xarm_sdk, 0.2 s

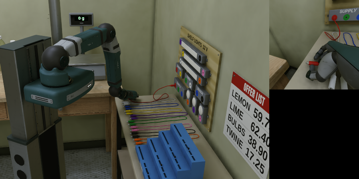R 132 601 1, -42 57 -70, 81 59 0, 11, tips 17 28 107, 17 65 108, 6 43 73. Base. Camera 879 -1002 854, -37 83 -41, 91 41 2
arm.set_servo_cartesian([131.9, 601.1, 0.8, -179.9, -45.3, 126.3])
arm.set_gripper_position(101)
arm.move_thumb(17.4, 28.0, 107.0)
arm.move_index(17.5, 65.4, 108.0)
arm.move_middle(6.0, 43.4, 72.7)
base.move(0.0, 0.0, 0.0)

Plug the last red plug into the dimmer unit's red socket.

arm.set_servo_cartesian([131.8, 601.2, 0.5, -179.9, -45.3, 126.3])
arm.set_gripper_position(97)
arm.move_thumb(17.4, 28.4, 107.0)
arm.move_index(17.7, 64.8, 108.0)
arm.move_middle(6.0, 43.4, 75.7)
